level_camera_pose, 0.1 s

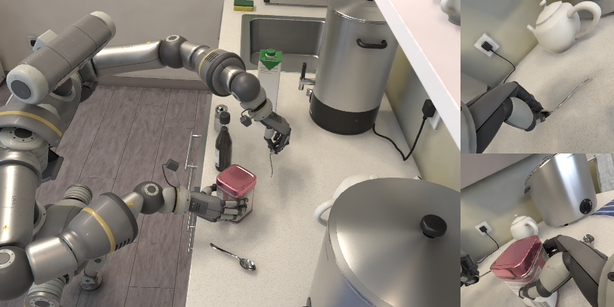R 29 755 755, 61 34 72, 76 0 -65, 66, tips 13 1 104, 18 79 105, 3 80 105, -10 78 102, -23 76 91. L 148 757 933, -4 100 0, -100 -4 6, 0, tips 12 -34 103, 17 -44 106, 4 -44 106, -10 -39 103, -23 -39 92. Camera 824, 2 64 77, 100 -4 0
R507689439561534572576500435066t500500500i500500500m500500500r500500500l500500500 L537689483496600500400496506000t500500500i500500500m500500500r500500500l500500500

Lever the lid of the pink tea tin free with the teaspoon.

R507689439561534572576501435051t502541492i500475499m500487500r501493500 L534679477496600498400496502000t505472485i499519490m500512493r500501499
